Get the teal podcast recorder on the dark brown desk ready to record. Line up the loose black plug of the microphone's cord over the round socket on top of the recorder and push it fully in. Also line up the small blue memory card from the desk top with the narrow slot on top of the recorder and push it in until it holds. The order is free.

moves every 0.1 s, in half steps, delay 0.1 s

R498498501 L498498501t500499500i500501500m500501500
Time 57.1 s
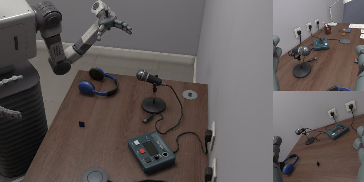C539 R400698486598507517513540409126t500425646i512574647m488574647e271751496 L477701608536507407407513465126t500575645i512426647m488426647e399769646

L497500497503500503500t500494500i500506500m500506500
L498506492506500507500t500488500i500512500m500512500
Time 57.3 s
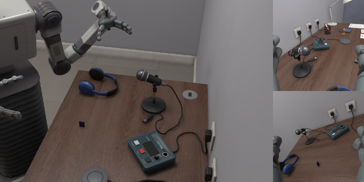C539 R400698486598507517513540409126t500425646i512574647m488574647e271751496 L477701607536507407407513465126t500574646i512427647m488427647e399769646

R499496502 L495514481511502516500t500489500i500511500m500511500
L493524467518504526500t500491500i500511500m500511500
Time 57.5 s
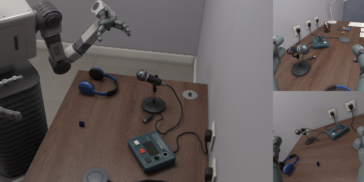C539 R400698486598507517513540409126t500425646i512574647m488574647e271751496 L477702606535511407407510466114t500566646i512435647m488435647e399768647

L493534450526506534500t500493500i500511500m500511500
L492544440532506543500t500494500i500511500m500511500
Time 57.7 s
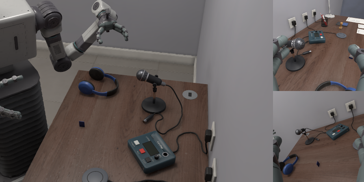C539 R400698486598507517513540409126t500425646i512574647m488574647e271751496 L476706602532522408405502468102t500561646i512441647m488441647e399767651

L491548436535506546500t500494500i500511500m500511500
L490550434536504548500t500494500i500511500m500511500e579458561
